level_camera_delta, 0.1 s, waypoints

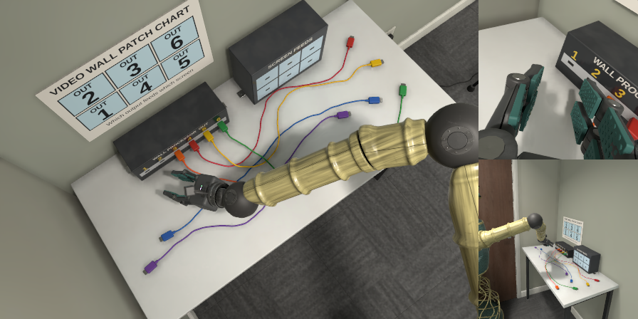R -255 1087 294, -80 52 30, 34 -2 94, 46. Base. Camera 1185, -7 94 32, 100 8 0

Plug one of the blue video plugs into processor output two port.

R490504462499467497500 B499500500
